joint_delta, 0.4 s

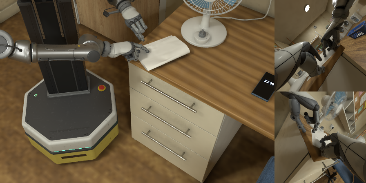R joints 39 -9 -93 70 -158 14 -163, 184 367 731, -1 44 -90, -6 90 44, 0, tips 27 85 102, 31 119 131, 5 44 70, -11 41 64. L joints -59 43 -30 99 -109 -64 139, 87 410 770, 49 41 -77, -79 -17 -59, 11, tips 16 -32 133, 17 -72 136, 6 -47 80, -11 -44 71. Torso joints 798. Camera 1208 252 1764, -63 8 -77, 13 99 -1

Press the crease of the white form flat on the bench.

R501499499498500502500500t499497502i500498501m500499500r500500500 L501500500498500501501512t499508502i499494500m500500500r500500499
